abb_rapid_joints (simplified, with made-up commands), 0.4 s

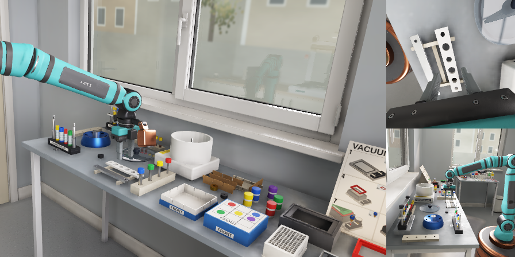R joints 22 0 111 0 69 80, 596 -216 78, 0 0 -100, 98 -20 0, 46. Camera -383 -913 533, 89 38 -26, 41 -90 10
MoveAbsJ [22.1,0.0,110.6,0.3,69.3,79.6], v10, fine, tool0;
g_MoveTo 45.9;

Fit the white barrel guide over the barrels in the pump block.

MoveAbsJ [21.9,0.0,110.9,0.2,68.9,79.9], v10, fine, tool0;
